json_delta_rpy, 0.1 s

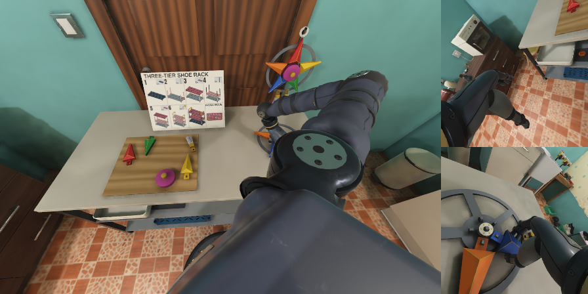R 185 -605 22, -1 -2 -100, -100 -9 1, 39, tips 16 17 124, 24 73 125, 6 69 125, -10 43 56, -22 42 51. L 334 382 189, 0 0 -100, -100 0 0, 96, tips 15 12 123, 21 -106 124, 4 -106 125, -13 -107 122, -28 -104 102. Base. Head -49 52. Camera 99 -57 625, 40 -46 -79, -76 -65 0

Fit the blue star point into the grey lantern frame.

{"right": {"position": {"x": 0.1, "y": -0.1, "z": -0.7}, "grip": 0.26}}
